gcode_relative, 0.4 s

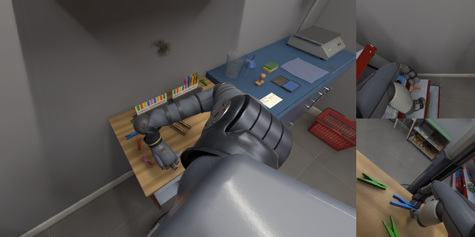R 251 -262 38, -2 -6 -100, -96 28 0, 4, tips 14 39 123, 24 59 125, 6 59 124, -10 40 62, -21 40 56. L 551 350 211, 0 0 -100, -98 -19 0, 36, tips 15 -21 124, 24 -72 125, 6 -73 125, -10 -40 66, -21 -39 60. Base. Head -58 52. Camera 90 -64 664, 33 -53 -79, -85 -53 0

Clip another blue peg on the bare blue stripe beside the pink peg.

T1 G91 G1 X56.8 Y-63.2 Z45.8 A-10.2 B-9.0 C-9.2 S0.0
T1 M100 (thumb) -0.1 0.5 -0.4
T1 M100 (index) -0.2 -0.1 -0.3
T1 M100 (middle) 0.0 -0.3 -0.2
T1 M100 (ring) 0.1 0.5 -3.8
T1 M100 (little) -0.5 0.0 -2.5
T2 G91 G1 X0.0 Y0.0 Z0.0 A0.0 B0.0 C0.0 S36.2
